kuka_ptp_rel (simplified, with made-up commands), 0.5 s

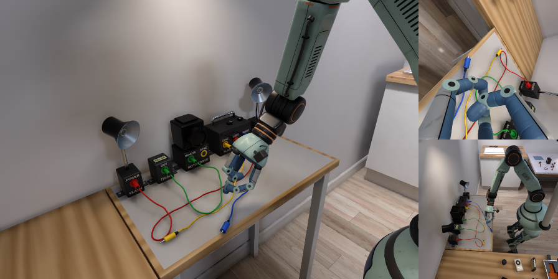R joints 1 26 131 -96 -45 82, 371 169 95, 12 70 -71, 92 19 35, 12, tips 0 -10 136, -18 -11 96, -9 -6 147. Torso joints 279. Base. Camera -32 488 494, 73 -51 -46, -60 -80 -6

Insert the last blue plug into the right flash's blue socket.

PTP_REL {A1 -0.08, A2 9.04, A3 -11.31, A4 -22.69, A5 -6.70, A6 -0.77}
GRIP(11.2)
